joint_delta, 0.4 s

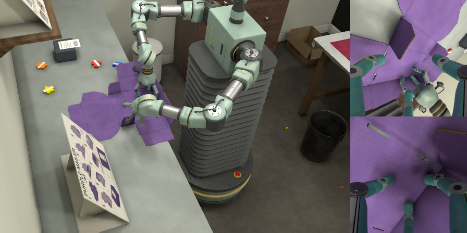R joints 93 20 -110 106 -117 84 62, 443 -56 878, -1 0 -100, -100 0 1, 64, tips 0 -39 147, 35 20 147, -35 20 147. L joints 80 42 -85 85 -83 71 -17, 555 117 959, 1 -67 -74, 87 -37 34, 94, tips 0 56 146, 47 -27 146, -48 -28 146. Torso joints 377. Base. Camera 933 1374 2269, -29 -63 -72, -93 36 6

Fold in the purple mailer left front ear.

R489498495488505495487504t500495501i502498501m500502501 L471661493727487438574499t500500500i500500500m500500500 B500500500
